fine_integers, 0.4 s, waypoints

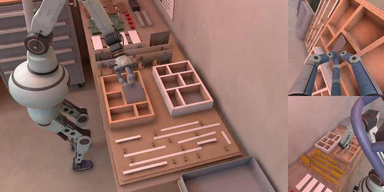R 383 -275 121, 19 -70 -69, -15 67 -73, 0, tips 0 -9 146, 6 4 146, -5 4 147. Base. Camera 206 -1271 1079, 17 68 -72, 97 -25 0
38350,-27510,12138,-3194,27673,-11890,0,0,-914,14635,632,365,14637,-547,358,14675,0,0,0

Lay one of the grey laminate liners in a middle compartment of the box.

39746,-28387,10812,-54,28640,-12321,0,0,-65,14205,-414,-216,13965,529,-297,13937,-6,-8,0
